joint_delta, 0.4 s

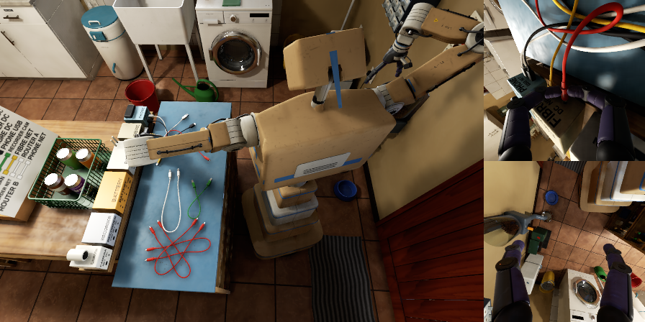R joints 11 131 7 129 -73 42 45, 227 -438 266, 0 0 -100, 0 100 0, 126, tips 0 -74 146, 0 74 147. L joints 21 102 -75 89 10 11 81, 345 657 45, 70 1 -71, -69 24 -68, 6, tips 0 12 129, 0 -11 130. Torso joints 568. Base. Camera -453 344 1077, 47 -9 -88, -24 -97 -3

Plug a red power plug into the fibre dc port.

L501494506482493512500494t500494496i500510495 B500500500
